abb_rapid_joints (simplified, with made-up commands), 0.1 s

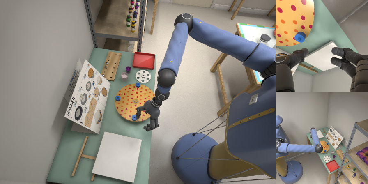R joints 90 18 -93 115 -67 -14 36, 648 180 152, 18 37 -91, -86 52 4, 62, tips 0 -50 177, 15 34 162, -15 35 164. Torso joints 698. Base. Camera 599 550 1114, 14 -50 -85, -93 -37 6
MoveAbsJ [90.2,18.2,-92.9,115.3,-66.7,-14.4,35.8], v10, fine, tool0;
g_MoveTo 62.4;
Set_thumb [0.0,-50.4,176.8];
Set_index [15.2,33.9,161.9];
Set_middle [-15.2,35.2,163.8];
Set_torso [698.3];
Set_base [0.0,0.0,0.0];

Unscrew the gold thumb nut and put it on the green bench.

MoveAbsJ [90.6,18.3,-92.3,113.3,-69.8,-10.9,49.2], v150, fine, tool0;
g_MoveTo 44.3;
Set_thumb [0.0,-38.1,162.3];
Set_index [15.2,27.1,160.4];
Set_middle [-15.2,28.4,160.4];
